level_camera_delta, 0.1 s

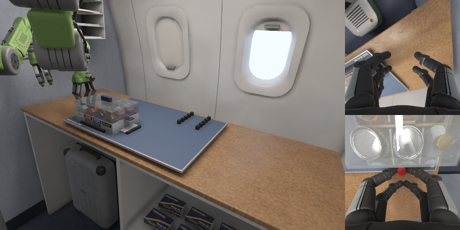R -427 338 970, 0 100 0, -53 0 -85, 18, tips 18 -18 146, 18 16 146, -18 8 147, -18 -6 147. L -629 263 1009, 15 98 8, -46 0 89, 49, tips 19 32 146, 18 -33 146, -18 -33 146, -18 33 146. Base. Camera 435, 2 38 93, 100 -5 0

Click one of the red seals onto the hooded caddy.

R500500500500500500505t500495500i500505500m500505500r500494500 L500500500500500500501t500500500i500500500m500500500r500500500 B500500500
